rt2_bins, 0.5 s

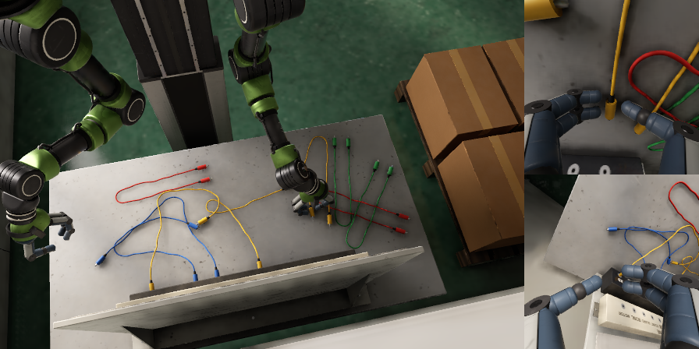R 360 -379 1100, 19 19 -96, -70 71 0, 24, tips 0 -21 129, 12 20 131, -12 20 131. L 332 329 853, 23 -1 -97, 4 100 0, 24, tips 0 21 129, 12 -20 130, -12 -20 131. Base. Camera 694 88 2153, -37 8 -93, 19 98 0

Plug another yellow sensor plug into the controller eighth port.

0 128 128 128 128 128 128 207 128 128 128 128 128 128 128 128 128 128 128 128 128 128 128 224 128 125 128 128 131 128 128 131 128 128 128 128
